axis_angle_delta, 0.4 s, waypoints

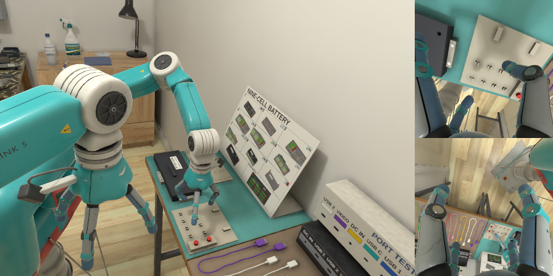R 345 -238 329, 0 0 -100, 0 100 0, 126, tips 0 -73 123, 72 0 123, 0 72 123, -72 0 123. L 477 93 74, -1 0 -100, 100 4 -1, 64, tips 0 45 123, 96 0 108, 0 -33 114, -97 0 108. Base. Camera 484 -544 699, 1 85 -53, 99 6 11

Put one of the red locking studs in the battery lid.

right position: 0.0 0.0 0.0
left position: 4.3 -7.6 -2.5; rotation: 0.00 -0.02 -1.00 9.6; gripper: 3.5; thumb: 0.0 -1.8 -1.2; index: -0.1 0.0 0.1; middle: 0.0 1.2 -0.3; ring: -0.1 0.0 0.0
base: 0.0 0.0 0.0
